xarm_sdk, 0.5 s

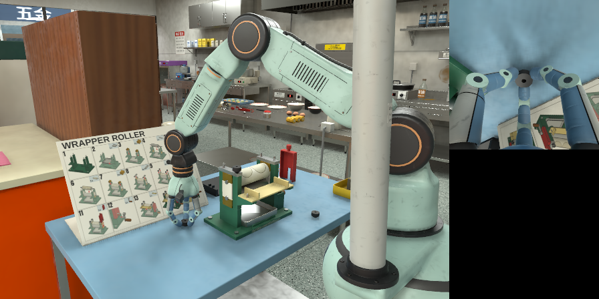R 499 179 18, 0 0 -100, 94 35 0, 19, tips 0 -18 146, 15 9 146, -16 9 146. Base. Camera -285 672 501, 74 -61 -27, -64 -77 0
arm.set_servo_cartesian([499.4, 178.7, 17.6, -179.9, 0.2, 110.3])
arm.set_gripper_position(116)
arm.move_thumb(0.0, -17.5, 146.2)
arm.move_index(15.1, 8.9, 146.2)
arm.move_middle(-15.6, 9.2, 145.9)
base.move(0.0, 0.0, 0.0)

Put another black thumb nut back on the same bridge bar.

arm.set_servo_cartesian([499.0, 177.7, 106.3, -180.0, 0.2, 140.3])
arm.set_gripper_position(27)
arm.move_thumb(0.0, -9.2, 142.3)
arm.move_index(5.1, 2.4, 140.6)
arm.move_middle(-5.7, 3.5, 140.6)
base.move(-0.1, 0.1, 0.0)
